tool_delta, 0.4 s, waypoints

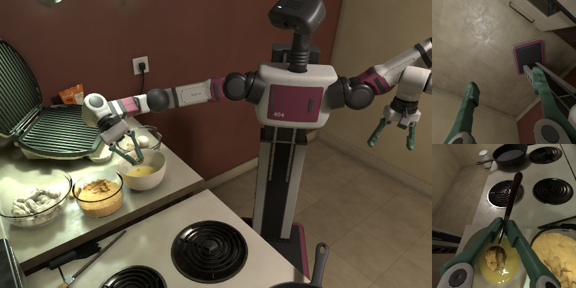R -238 579 811, 64 60 -48, -75 40 -52, 6. L 543 541 846, 0 100 0, -99 0 14, 100. Camera 775, 0 54 84, 100 -1 0

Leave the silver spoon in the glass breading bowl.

R499504491512529504494 L500500500
